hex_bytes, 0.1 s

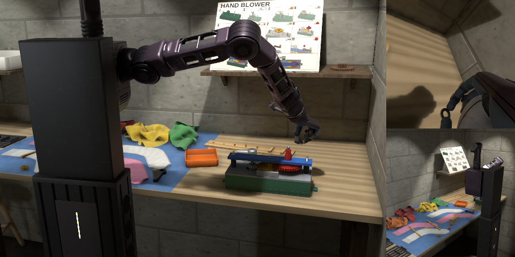R 362 454 1263, 0 100 1, 89 -1 45, 6, tips 15 24 91, 16 47 92, 6 38 53, -8 36 47, -18 35 43. Base. Camera 579, -1 29 96, 100 4 0

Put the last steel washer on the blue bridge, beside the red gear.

73877F7F87FC802875FFF800800800800800800800800800800800800800800800800800800
